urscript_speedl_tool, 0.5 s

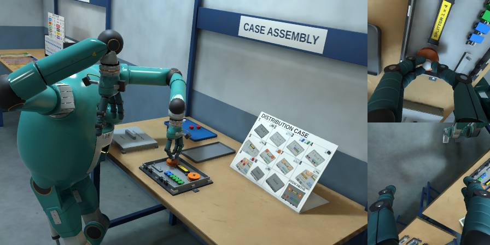R -186 399 1032, 1 100 0, 19 0 98, 126, tips 0 -75 146, 12 74 147, -12 74 147. L 18 720 1524, 0 100 0, -61 0 -79, 9, tips 0 12 145, 12 -14 146, -12 -14 146. Base. Camera 780, 3 34 94, 100 -9 0

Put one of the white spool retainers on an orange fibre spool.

speedl(in_tool([0.000, 0.000, 0.000, 0.00, 0.00, 0.00]), a=5) # right
rq_move(0) # right
set_thumb([0.000, 0.000, 0.000]) # right
set_index([0.000, 0.000, 0.000]) # right
set_middle([0.000, 0.000, 0.000]) # right
speedl(in_tool([-0.001, -0.001, 0.020, 0.00, 0.00, 0.00]), a=5) # left
rq_move(255) # left
set_thumb([0.000, 0.000, 0.000]) # left
set_index([0.000, 0.000, 0.000]) # left
set_middle([0.000, 0.000, 0.000]) # left
set_base([0.000, 0.000, 0.000])
